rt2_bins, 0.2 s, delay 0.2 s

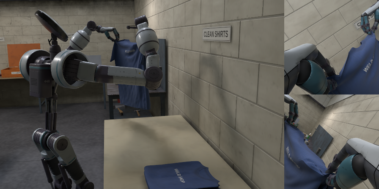R 663 -243 723, 43 23 -87, 77 40 49, 0, tips 21 48 153, 31 66 156, 5 63 154. L 743 131 729, 27 -43 -86, -47 72 -50, 0, tips 22 -52 151, 31 -69 156, 6 -63 153. Base. Camera -1025 -1552 774, 76 61 -22, 62 -79 -3

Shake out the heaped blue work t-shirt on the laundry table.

0 128 128 128 128 128 128 255 128 128 128 128 128 128 128 128 128 128 128 128 128 128 128 255 128 128 128 128 128 128 128 128 128 127 128 128
